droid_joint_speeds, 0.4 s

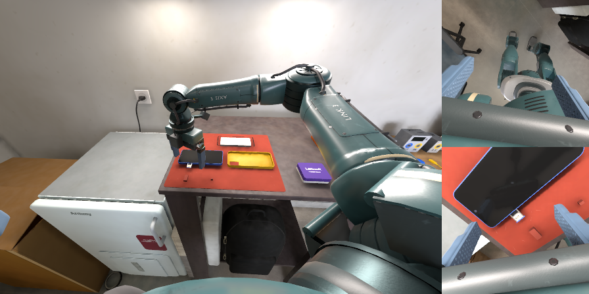R joints 103 33 -105 90 -80 82 -63, 506 -152 41, 1 -1 -100, -89 -47 0, 103. L joints 146 44 -95 121 -38 98 -101, 250 144 278, 0 0 -100, 0 -100 0, 110. Torso joints 480. Base. Head -30 38. Camera 104 -44 399, 68 -40 -61, -51 -86 0

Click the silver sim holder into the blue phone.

[0.04, -0.04, -0.12, -0.23, 0.10, -0.05, 1.47, 0.06, 0.00, 0.00, 0.00, 0.00, 0.00, 0.00, 0.00, 0.00, 0.001, 0.000, 0.000, 0.000, 0.00, 0.00]
